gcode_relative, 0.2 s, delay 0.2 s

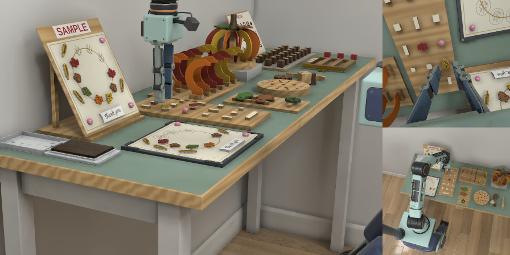R 600 -59 59, 0 0 -100, -9 100 0, 32. Base. Camera -104 1221 401, 42 -86 -28, -90 -45 2

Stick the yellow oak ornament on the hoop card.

G91 G1 X0.1 Y-0.1 Z-5.1
